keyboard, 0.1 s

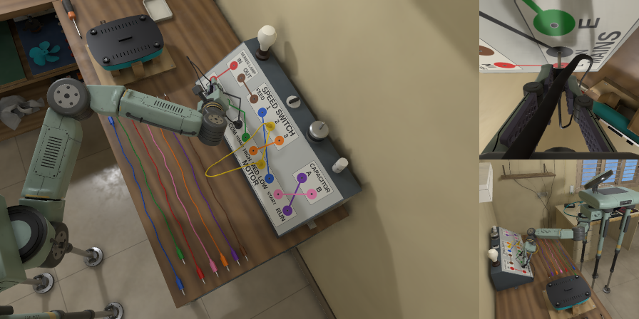R 1 902 647, -1 45 89, -76 57 -30, 13. Base. Camera 1008, 9 91 40, 100 -10 0

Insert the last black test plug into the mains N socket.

> x10
